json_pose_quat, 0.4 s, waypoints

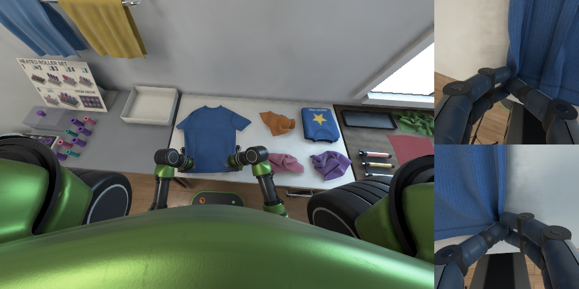R 302 -77 819, 0 0 -100, -3 -100 0, 0, tips 0 -7 144, 12 2 146, -12 3 146. L 283 186 810, 0 17 -98, 18 -97 -17, 0, tips 0 7 146, 12 -4 148, -12 -3 147. Base. Head 3 66. Camera 90 3 1600, 41 2 -91, 5 -100 0
{"right": {"position": [0.302, -0.077, 0.819], "rotation": [0.002, -1.000, 0.017, 0.000], "gripper": 0.000, "thumb": [0.000, -0.007, 0.144], "index": [0.012, 0.002, 0.146], "middle": [-0.012, 0.003, 0.146]}, "left": {"position": [0.283, 0.186, 0.810], "rotation": [0.087, -0.992, -0.089, -0.007], "gripper": 0.000, "thumb": [0.000, 0.007, 0.146], "index": [0.012, -0.004, 0.148], "middle": [-0.012, -0.003, 0.147]}, "base": [0.000, 0.000, 0.000], "head": [0.049, 1.151]}

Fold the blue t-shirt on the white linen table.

{"right": {"position": [0.299, -0.094, 0.821], "rotation": [0.001, -1.000, 0.016, 0.000], "thumb": [0.000, 0.014, 0.132], "index": [0.012, -0.014, 0.137], "middle": [-0.012, -0.014, 0.137]}, "left": {"thumb": [0.000, -0.019, 0.130], "index": [0.012, 0.019, 0.135], "middle": [-0.012, 0.017, 0.136]}}
